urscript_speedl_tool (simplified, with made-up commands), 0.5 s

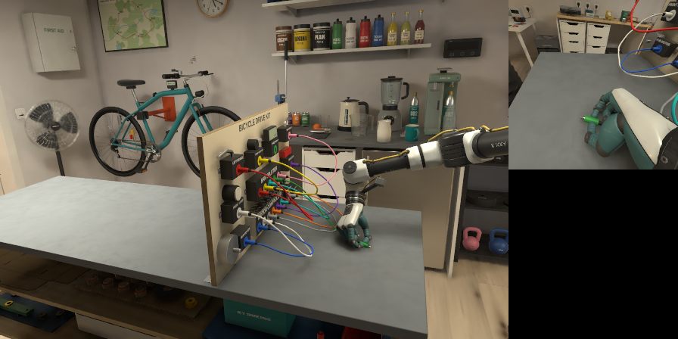R 304 562 986, 30 88 -38, -78 0 -62, 1, tips 18 34 106, 19 55 109, 6 45 62, -10 43 56, -22 42 51. Base. Camera 560, -2 29 96, 100 5 0

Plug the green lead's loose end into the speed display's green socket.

speedl(in_tool([-0.004, -0.001, -0.092, 0.00, 0.00, 0.00]), a=5)
rq_move(214)
set_thumb([-0.002, -0.018, 0.003])
set_index([-0.004, 0.028, 0.001])
set_middle([0.000, 0.000, 0.011])
set_ring([0.000, -0.005, 0.011])
set_little([-0.001, -0.003, 0.009])
set_base([0.000, 0.000, 0.000])
